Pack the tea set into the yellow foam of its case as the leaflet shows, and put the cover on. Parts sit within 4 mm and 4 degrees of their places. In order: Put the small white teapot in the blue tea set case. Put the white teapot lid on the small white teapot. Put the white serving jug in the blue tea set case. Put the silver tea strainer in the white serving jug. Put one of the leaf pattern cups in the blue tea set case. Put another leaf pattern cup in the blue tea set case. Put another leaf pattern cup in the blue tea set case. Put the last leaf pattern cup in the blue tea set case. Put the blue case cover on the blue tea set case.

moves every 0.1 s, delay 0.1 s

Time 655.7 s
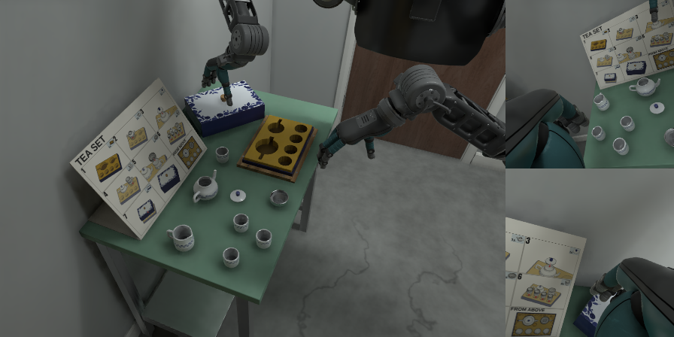C546 R474668484491599493436500577096t515488623i521606624m504606625r487607622e478585548 L554661412497600503600503508096t515512623i521394624m504394625r487393622e659656413

hold
B500500497
B500500490
B500500480
B500500470
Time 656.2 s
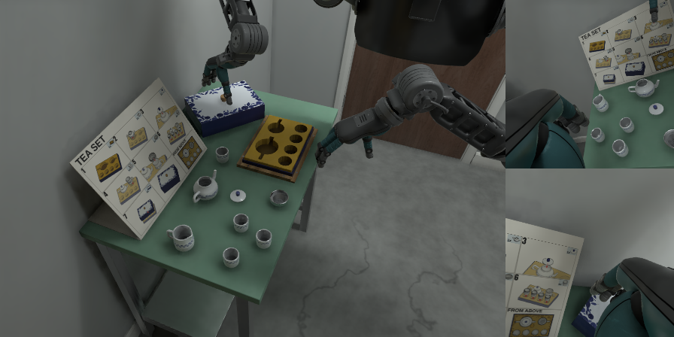C546 R474668486491599493438500578096t515488623i521606624m504606625r487607622e479585550 L552661413497600504600503506096t515512623i521394624m504394625r487393622e658656412

B500500460
B500500451
B500500442
B500500435
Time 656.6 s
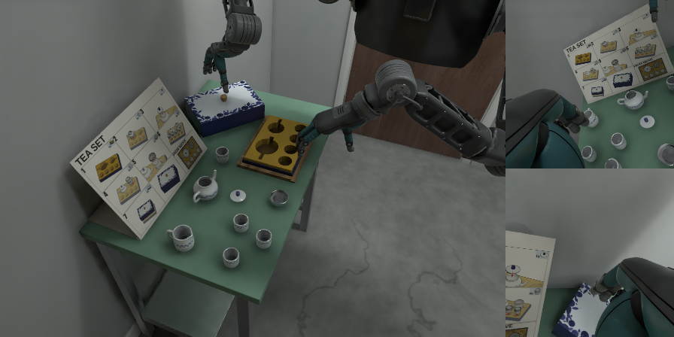C546 R472668504490599494448500585096t515488623i521606624m504606625r487607622e484585564 L541661422497600504600503494096t515512623i521394624m504394625r487393622e647656408

B500500429
B500500424
B500500419
B500500416
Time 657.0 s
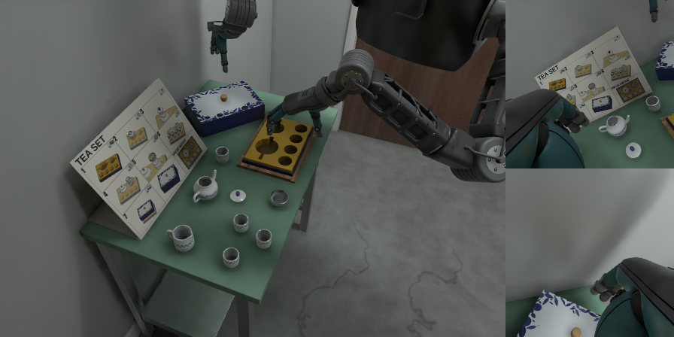C546 R474668533489599496466500594096t515488623i521606624m504606625r487607622e497585589 L524661438498600504597503474096t515512623i521394624m504394625r487393622e626656404

B500500415
B500500415
B500500415
B500500417
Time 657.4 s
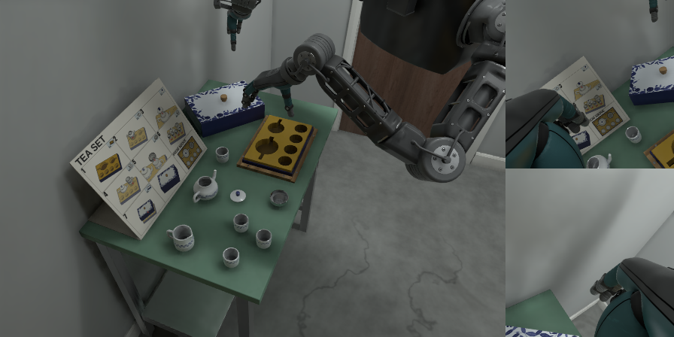C546 R484668566489599499490500599096t515488623i521606624m504606625r487607622e520585614 L510661462499600505587503451096t515512623i521394624m504394625r487393622e600656404

B500500421
B500500427
B500500433
B500500439
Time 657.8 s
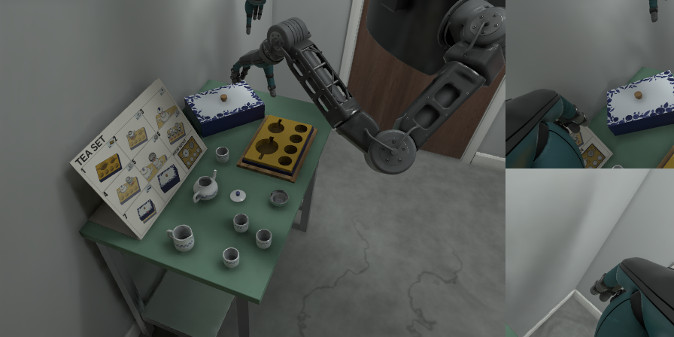C546 R499668593489599501512500599096t515488623i521606624m504606625r487607622e546585633 L502661486500600505575503433096t515512623i521394624m504394625r487393622e577656410

B500500447
B500500456
B500500465
B500500475
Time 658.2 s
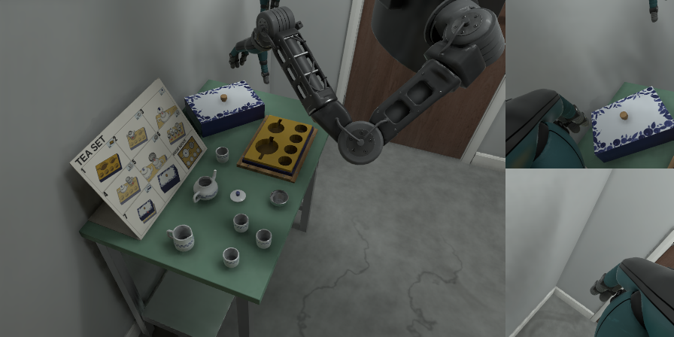C546 R513668609489599503526500596096t515488623i521606624m504606625r487607622e566585642 L500661503501600505564503423096t515512623i521394624m504394625r487393622e562656417

B500500485
hold
hold
hold
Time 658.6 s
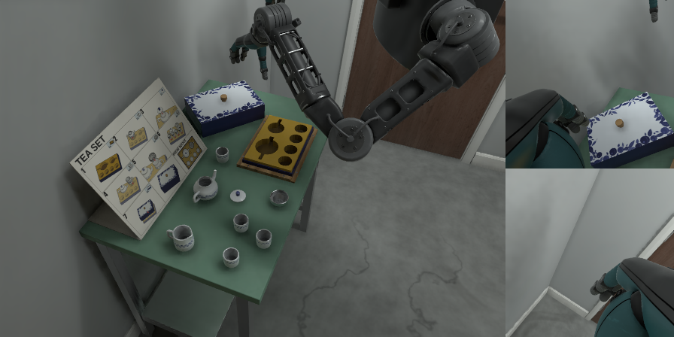C546 R516668613489599504530500595096t515488623i521606624m504606625r487607622e573585644 L500661507501600505561503421096t515512623i521394624m504394625r487393622e557656419

hold
hold
Ri499500500m500496500
Ri497500500m500476497r500484501
Ri496500500m501449480r500456492
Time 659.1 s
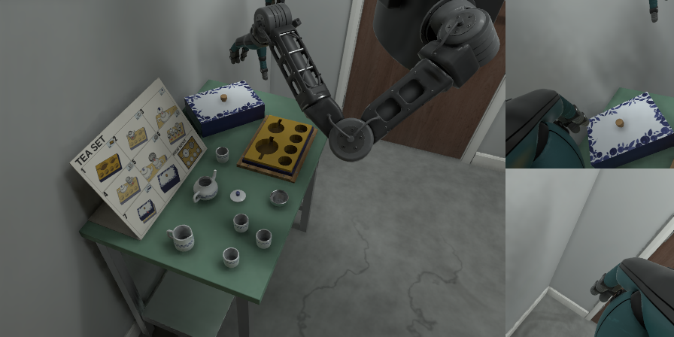C546 R516668613489599504530500595096t515488623i521606624m504603625r487606622e572585644 L500661507501600505561503421096t515512623i521394624m504394625r487393622e557656419

Ri495500500m502445456r502438465
Rm502466457r503453448
Rm501488474r502479458
Rm501497492
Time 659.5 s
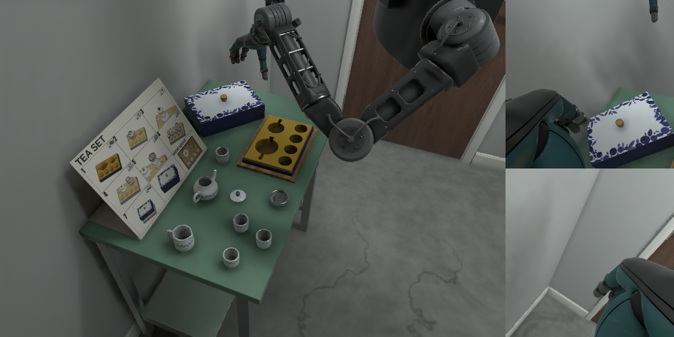C546 R516668613489599504530500595072t515488623i515605624m506545582r490540580e572585644 L500661507501600505561503421096t515512623i521394624m504394625r487393622e557656419

Rm500499495r500499493
Rr500501496
L500500499
L498498491
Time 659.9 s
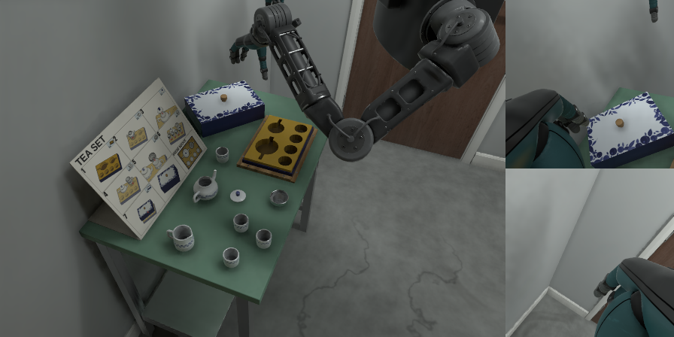C546 R516668613489599504530500595072t515488623i515605624m506543575r490540567e572585644 L500661507501600505561503421096t515512623i521394624m504394625r487393622e557656419

L496496480
L492493465
L490490455
L489489449
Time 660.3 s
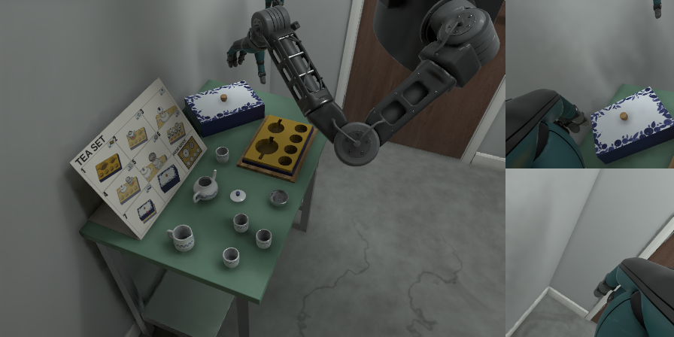C546 R516668613489599504530500595072t515488623i515605624m506543575r490541566e572585644 L497659497501600505561503421096t515512623i521394624m504394625r487393622e559656415

L489489448
L489490448
L489489448
L489489448
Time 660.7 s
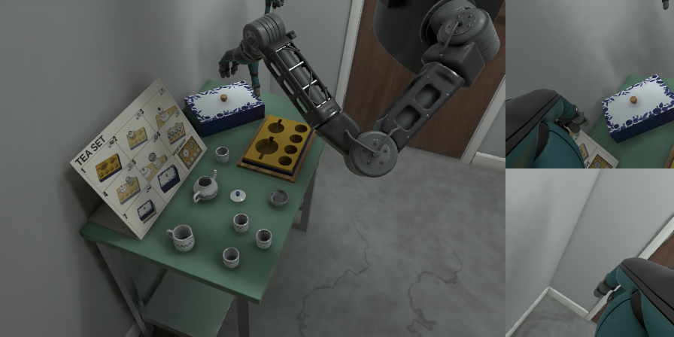C546 R516668613489599504530500595072t515488623i515605624m506543575r490541566e572585644 L493655476501600505561503421096t515512623i521394624m504394625r487393622e564652404

L489489448
L489490448
L489489448
L489489448
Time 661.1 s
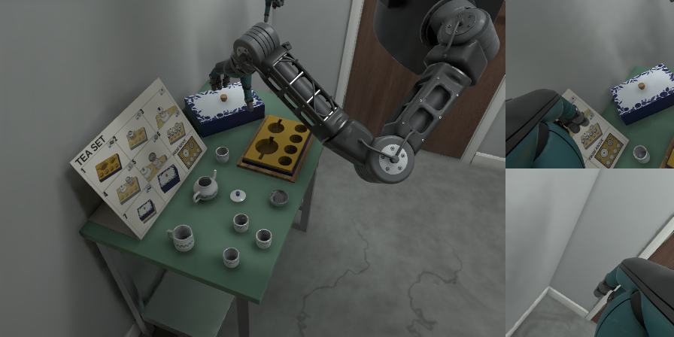C546 R516668613489599504530500595072t515488623i515605624m506543575r490541566e572585644 L489651454501600505561503421096t515512623i521394624m504394625r487393622e568648395

L489489448
L488489448
L489489449
L489490451
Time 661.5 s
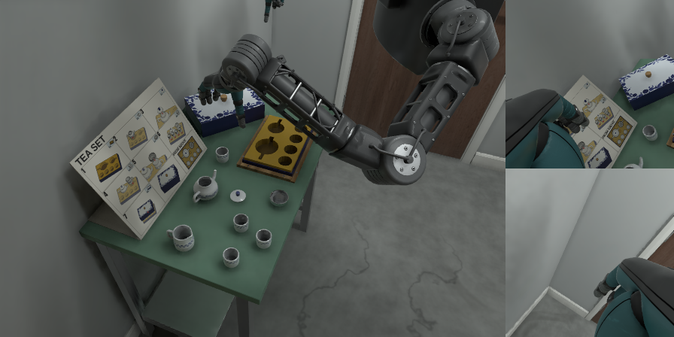C546 R516668613489599504530500595072t515488623i515605624m506543575r490541566e572585644 L484646433501600505561503421096t515512623i521394624m504394625r487393622e571643390

L490491454
L492492464
L495495474
L497498487
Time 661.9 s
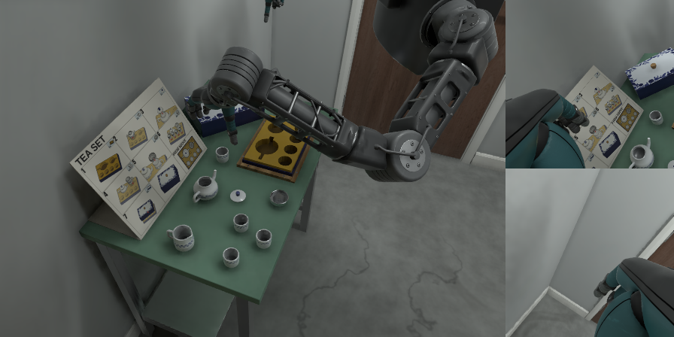C546 R516668613489599504530500595072t515488623i515605624m506543575r490541566e572585644 L481643416501600505561503421096t515512623i521394624m504394625r487393622e570638387

L499499495
hold
hold
hold
hold
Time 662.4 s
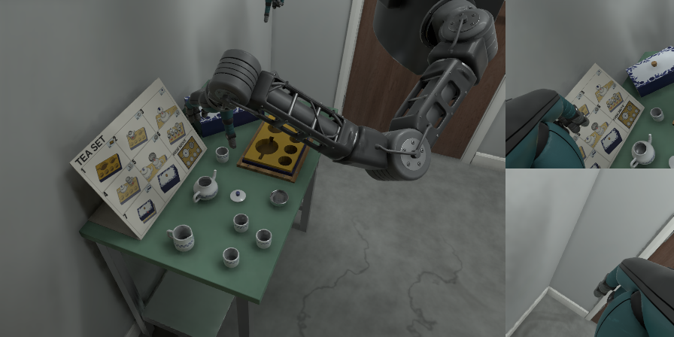C546 R516668613489599504530500595072t515488623i515605624m506543575r490541566e572585644 L480642413501600505561503421096t515512623i521394624m504394625r487393622e570637387

R500503497498501500500
R499508492494504501500
R499514486489507502500
R498520479483511502500
R497524470478515502500
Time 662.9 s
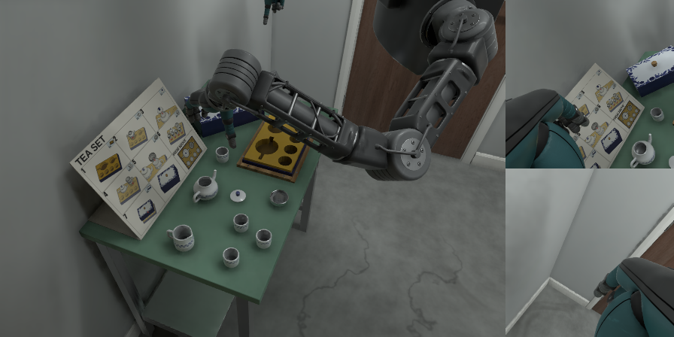C546 R516671609488599496535508593072t515488623i515605624m506543575r490541566e572588645 L480642413501600505561503421096t515512623i521394624m504394625r487393622e570637387

R494527461474520502500
R492526451470524501500
R489524443466528499500
R484519436463533497500
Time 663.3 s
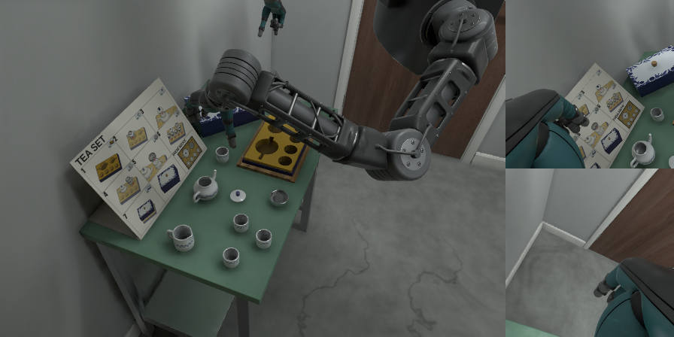C546 R514682593481592466557538573072t515488623i515605624m506543575r490541566e571599647 L480642413501600505561503421096t515512623i521394624m504394625r487393622e570637387

R479512430460538494500
R473504426459542490500e491543495
R466496426458545484500e488545491
R459489428457546479500e486548486
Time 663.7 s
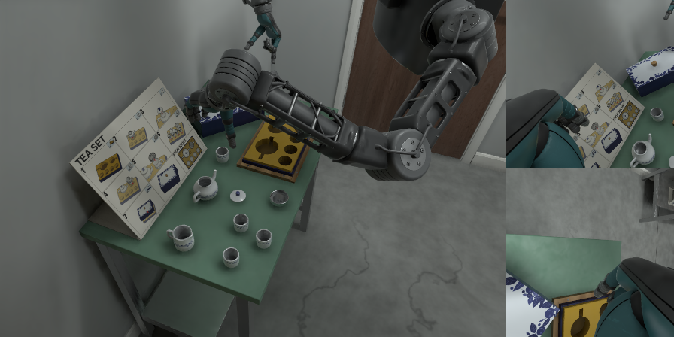C546 R506686564461568438584554508072t515488623i515605624m506543575r490541566e568616646 L480642413501600505561503421096t515512623i521394624m504394625r487393622e570637387

R453484434456547473500e485547482
R449484441457546467500e484547478
R445486448458545462500e482546473
R445491454459542457500e481544469
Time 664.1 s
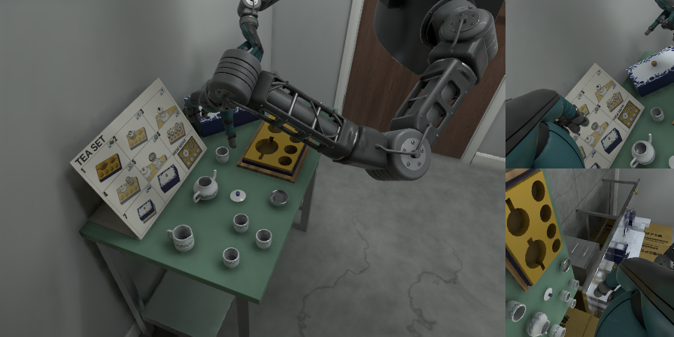C546 R487680536440549437574503433072t515488623i515605624m506543575r490541566e561636639 L480642413501600505561503421096t515512623i521394624m504394625r487393622e570637387

R447499458461539453500e481541465
R450508461463535451500e481539461
R457517462466532450500e482535458
R465525462469528450500
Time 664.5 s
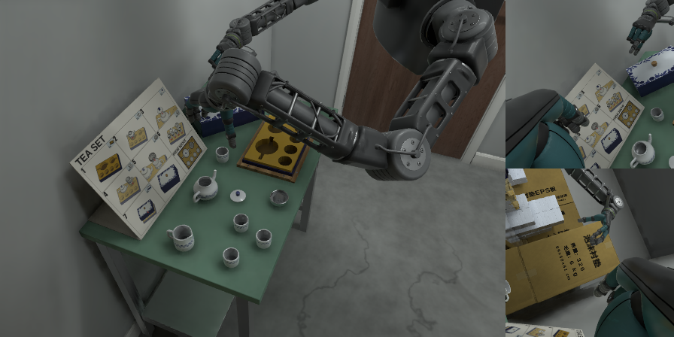C546 R465680518442558443507434425072t515488623i515605624m506543575r490541566e553652625 L480642413501600505561503421096t515512623i521394624m504394625r487393622e570637387

R474530460472525451500
R483533458476522452500
R492534457480519455500
R499532459483516459500
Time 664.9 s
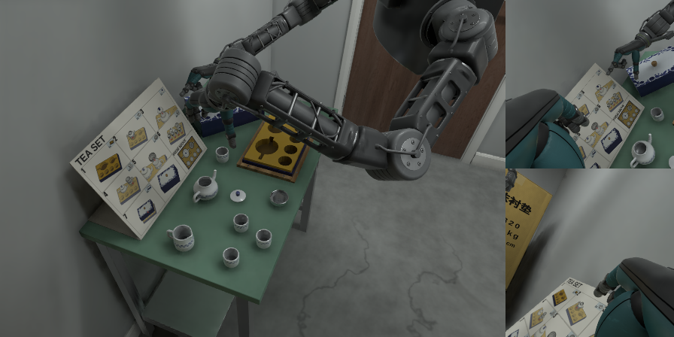C546 R455692501466568436435433464072t515488623i515605624m506543575r490541566e546663607 L480642413501600505561503421096t515512623i521394624m504394625r487393622e570637387

R506530460486514463500
R510526463490511467500
R512522468493509472500
R511516475495507478500
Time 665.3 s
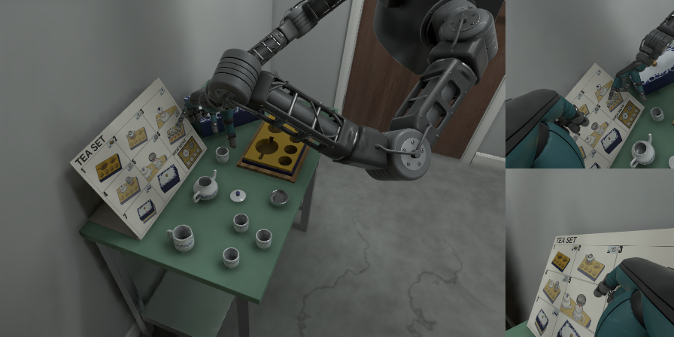C546 R458704484489567427404474490072t515488623i515605624m506543575r490541566e542667593 L480642413501600505561503421096t515512623i521394624m504394625r487393622e570637387

R510513481496505483500e496502484
R507508487498503489500e496500490
R503504494499502495500e497499495
Re499500499
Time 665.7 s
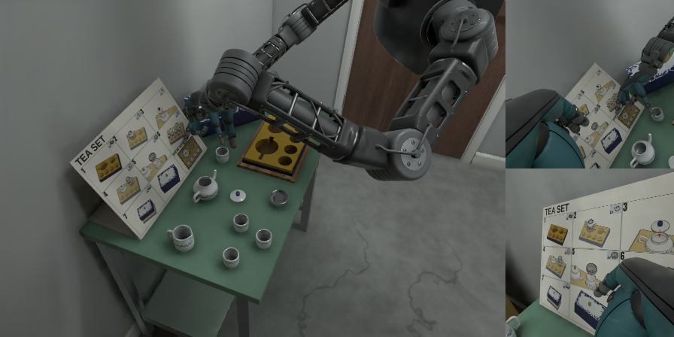C546 R462709476500564424400499499072t515488623i515605624m506543575r490541566e540668585 L480642413501600505561503421096t515512623i521394624m504394625r487393622e570637387

R500500500500500500500
hold
hold
hold
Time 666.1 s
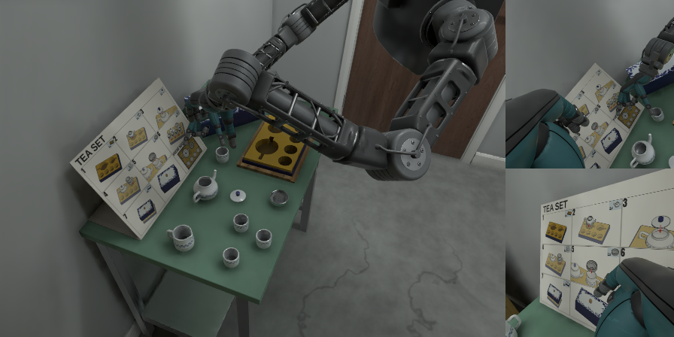C546 R462709475500564423400500500072t515488623i515605624m506543575r490541566e540668585 L480642413501600505561503421096t515512623i521394624m504394625r487393622e570637387

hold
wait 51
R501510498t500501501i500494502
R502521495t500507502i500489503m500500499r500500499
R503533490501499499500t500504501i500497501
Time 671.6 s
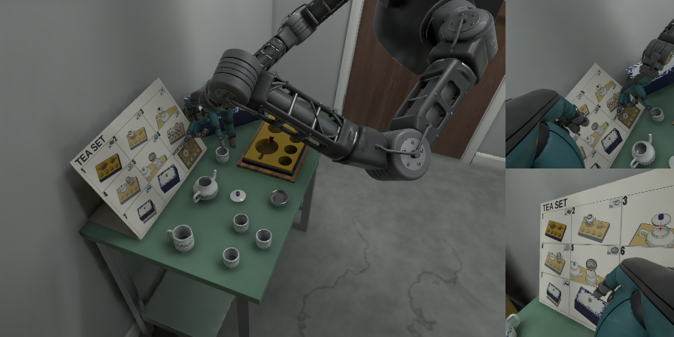C546 R462712475500564423400500500070t515488623i515602625m506543575r490541566e540668585 L480642413501600505561503421096t515512623i521394624m504394625r487393622e570637387

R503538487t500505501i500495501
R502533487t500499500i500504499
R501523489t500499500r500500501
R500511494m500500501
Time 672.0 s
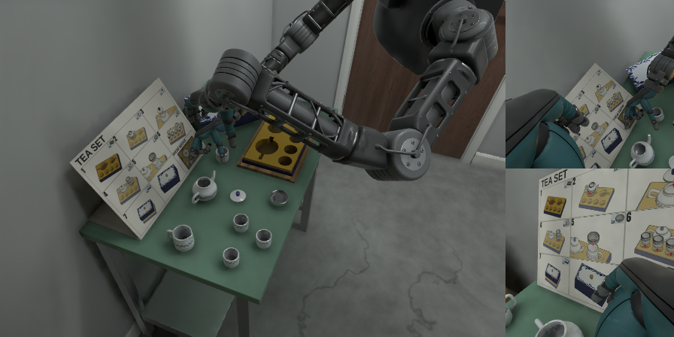C546 R464725470502565424400501498064t515493624i515599626m506543574r490541566e542671576 L480642413501600505561503421096t515512623i521394624m504394625r487393622e570637387

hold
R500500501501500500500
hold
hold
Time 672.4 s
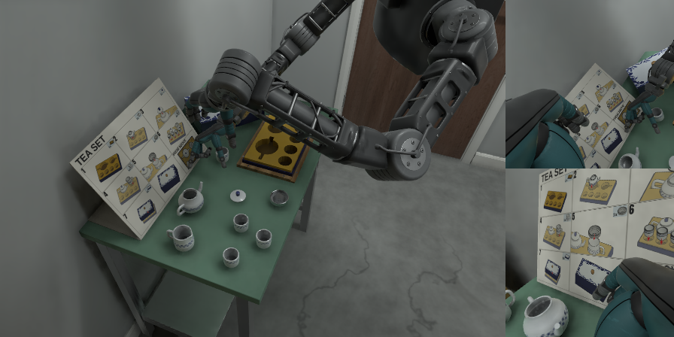C546 R464727469502565424400501498066t515492624i515601625m506543575r490541566e542672574 L480642413501600505561503421096t515512623i521394624m504394625r487393622e570637387

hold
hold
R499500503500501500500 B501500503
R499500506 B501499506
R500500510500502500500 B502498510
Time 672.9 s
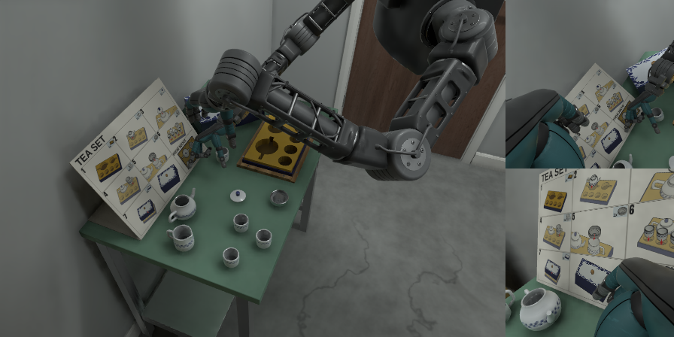C546 R463727469501565424400501499065t515492624i515601625m506543575r490541566e542672574 L480642413501600505562503421096t515512623i521394624m504394625r487393622e570637386

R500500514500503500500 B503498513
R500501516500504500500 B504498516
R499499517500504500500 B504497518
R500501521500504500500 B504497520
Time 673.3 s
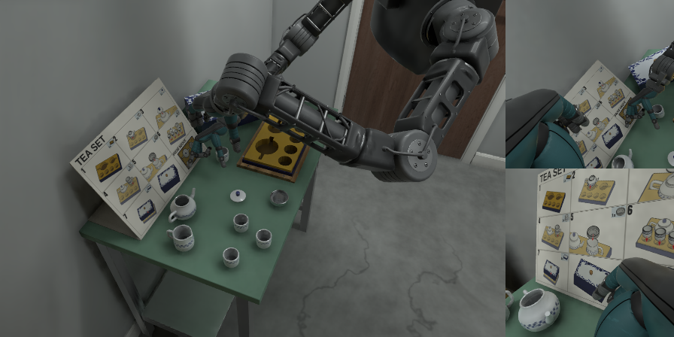C546 R463727469501565424400500499065t515492624i515601625m506543575r490541566e541674575 L482642409501600505564503424096t515512623i521394624m504394625r487393622e573637386

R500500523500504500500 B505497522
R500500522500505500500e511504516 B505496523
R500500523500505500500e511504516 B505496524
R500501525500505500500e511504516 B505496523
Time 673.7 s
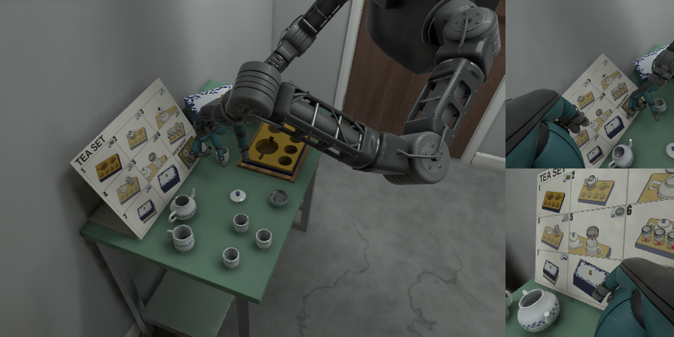C546 R463727469501565424400501499065t515492624i515601625m506543575r490541566e539676578 L487642402501600505569503428096t515512623i521394624m504394625r487393622e579637384

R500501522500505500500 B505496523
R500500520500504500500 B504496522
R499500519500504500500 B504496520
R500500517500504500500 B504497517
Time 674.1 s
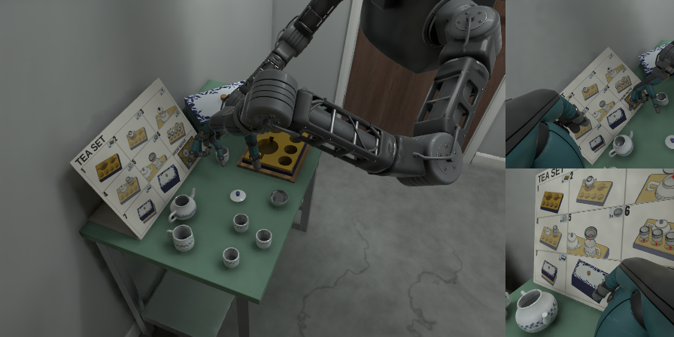C546 R463727470501565424400501499065t515492624i515601625m506543575r490541566e537678580 L492642395500600505574503432096t515512623i521394624m504394625r487393622e585637383

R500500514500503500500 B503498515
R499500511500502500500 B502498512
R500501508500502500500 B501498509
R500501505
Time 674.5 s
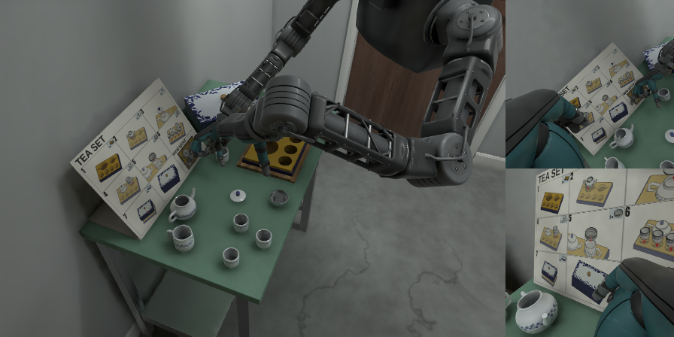C546 R463727470501565424400501499065t515492624i515601625m506543575r490541566e536678582 L496642391500600505576503436096t515512623i521394624m504394625r487393622e589637383

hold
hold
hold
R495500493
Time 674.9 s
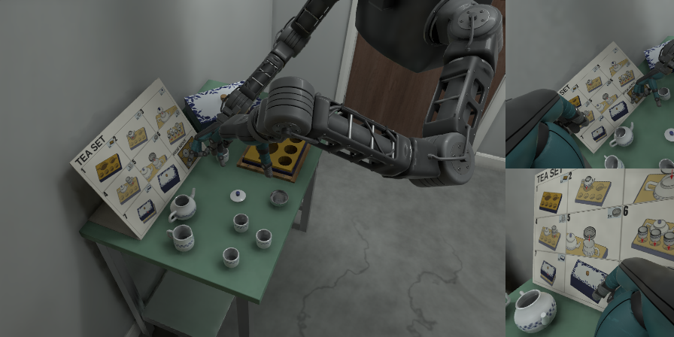C546 R463727470500565424400500500066t515492624i515601625m506543575r490541566e536679582 L496642390500600505577503436096t515512623i521394624m504394625r487393622e590637383

R489499484500501500500
R482498473500502500500
R478499466500502500500
R477499464500502500500
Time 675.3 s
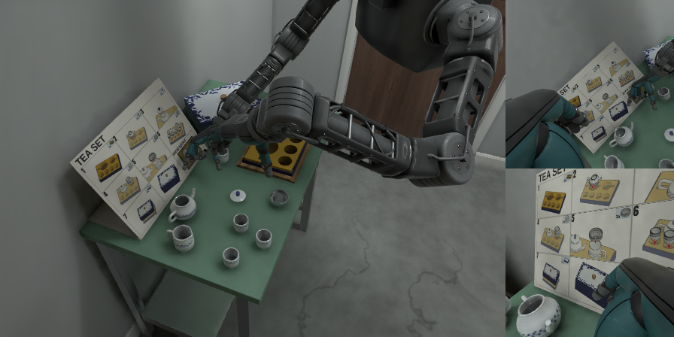C546 R459727465500565424400500501066t515492624i515601625m506543575r490541566e534679575 L496642390500600505577503436096t515512623i521394624m504394625r487393622e590637383

R479499467500502500500
R484499475500502500500
R489500483
R494500492500501500500
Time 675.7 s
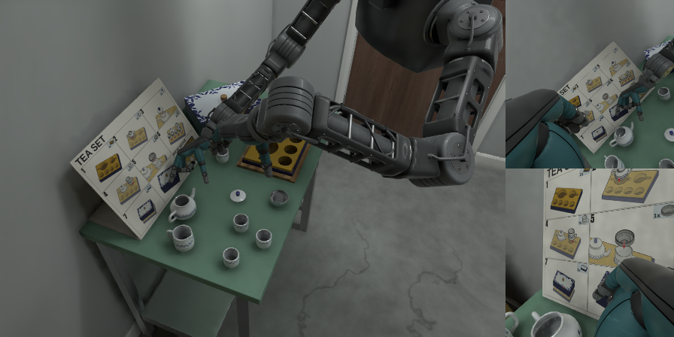C546 R450726451498565424400500503066t515492624i515601625m506543575r490541566e529676559 L496642390500600505577503436096t515512623i521394624m504394625r487393622e590637383

hold
hold
hold
R500506494
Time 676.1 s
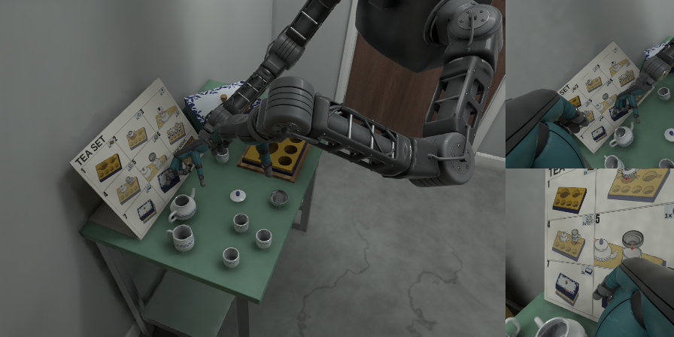C546 R449726449497565424400500504066t515492624i515601625m506543575r490541566e528676555 L496642390500600505577503436096t515512623i521394624m504394625r487393622e590637383

R498512487
R498516480
R498517478500501501500t500504500i500495500
R499516481
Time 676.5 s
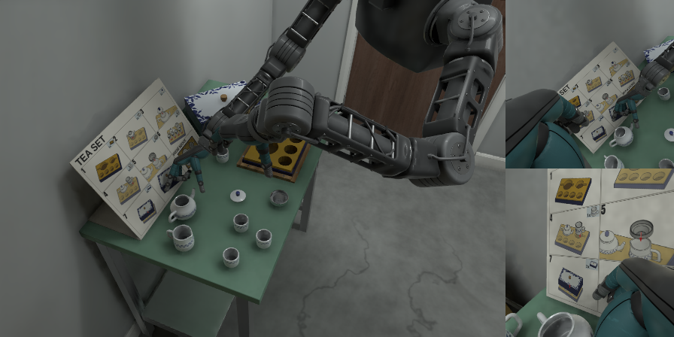C546 R448730445497565424400500504066t515492624i515601625m506543575r490541566e528674548 L496642390500600505577503436096t515512623i521394624m504394625r487393622e590637383

R501513484t500504500i500495500e498488472
R500509489e495488480
R499506492t500508501i500492501m500500498r500500498e497491485
R500504496t500501500i499500500m500500499r500500499e499496491
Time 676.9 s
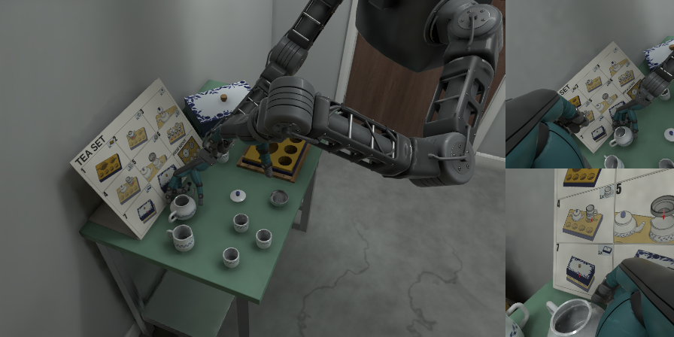C546 R447735438496565424400499505058t515497625i515595625m506543575r490541566e528670537 L496642390500600505577503436096t515512623i521394624m504394625r487393622e590637383

Ri500502500e500498497
Rm500500501r500500501
Rt500504500i501495500
Rt500511500i500489500
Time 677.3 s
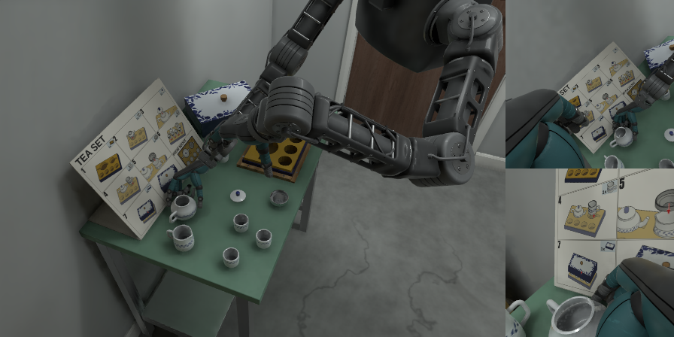C546 R447736437495565424400499505056t515498625i515595626m506543574r490541566e528668534 L496642390500600505577503436096t515512623i521394624m504394625r487393622e590637383

Ri500489500
Rt500503500i500501500
Rt500504500i501495500m500500499r500500499
Rt500511500i501488500m500500497r500500497
Rt501516500i501482500
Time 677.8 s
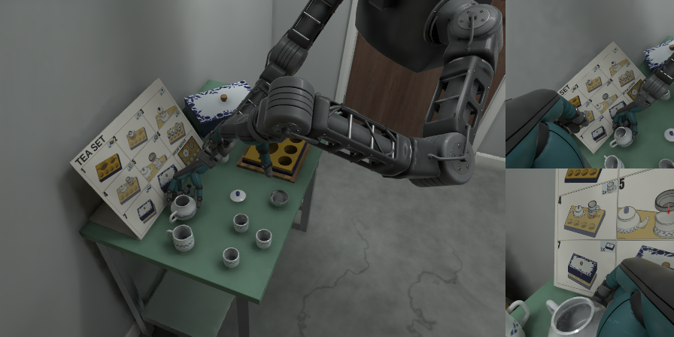C546 R447736437495565424400499505049t515503625i515590626m506544574r490541566e528668534 L496642390500600505577503436096t515512623i521394624m504394625r487393622e590637383

Rt501516500m500500497r500500497
Rt501519499i501481499m500500497r500500497
Rm500500497
Rm500500497r500500497
R500499500m500500497r500501497
R501493503
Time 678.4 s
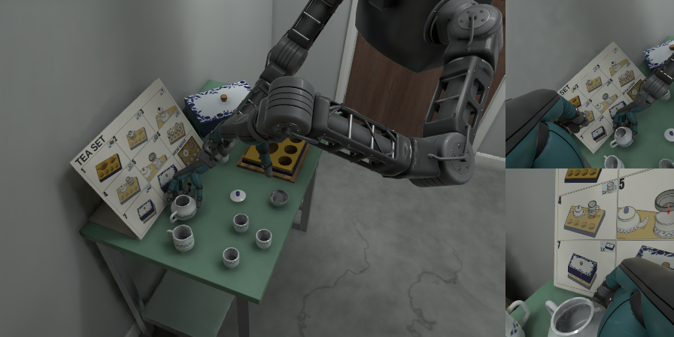C546 R447736437495565424400499505047t515504624i515588626m506544568r490541560e528668534 L496642390500600505577503436096t515512623i521394624m504394625r487393622e590637383

R504486507m500500497r500501497
R513482516500499500500e499517546
R523481525500498500500e503519558
R533483534500497500500m500501498r500501499
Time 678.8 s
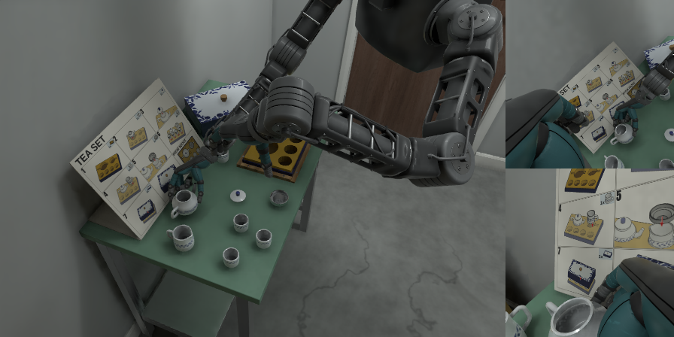C546 R449732440495565424400499505047t515504624i515588626m506544565r490542557e528672544 L496642390500600505577503436096t515512623i521394624m504394625r487393622e590637383

R538484538499497500500
R540488539499497500500
R539489540499497500500
R539491541500497500500
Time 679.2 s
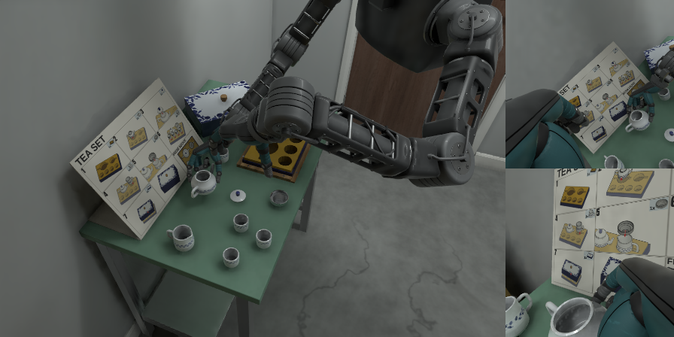C546 R465726455498565424400499502047t515504624i515588626m506545563r490543556e534680569 L496642390500600505577503436096t515512623i521394624m504394625r487393622e590637383

R539493541500497500500
R540495541500497500500e523495550
R539496541499497500500e523491549
R539497541499497500500e524488548
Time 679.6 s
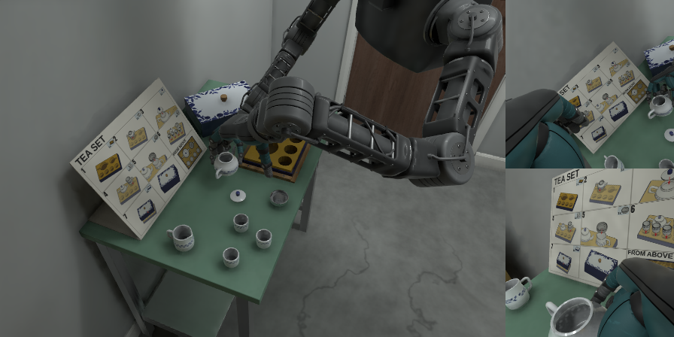C546 R482723472502565424400500498047t515504624i515588626m506545563r490543556e543680591 L496642390500600505577503436096t515512623i521394624m504394625r487393622e590637383

R540498541500496500500
R540500540500497500500
R539501539500497500500
R535503534500497500500
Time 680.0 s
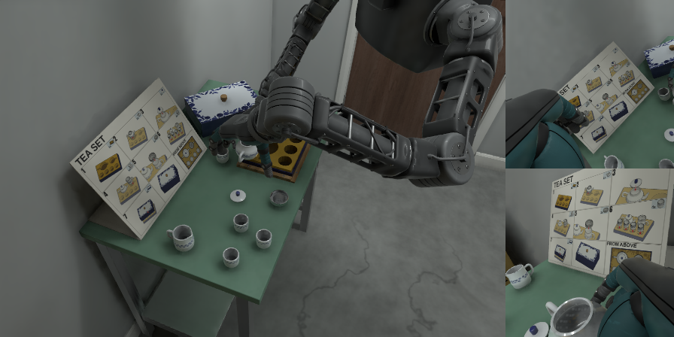C546 R498722489505565424400500493047t515504624i515588626m506545563r490543556e554674610 L496642390500600505577503436096t515512623i521394624m504394625r487393622e590637383

R529504529e523483525
R520507521
R513508514500499500500
R507505506
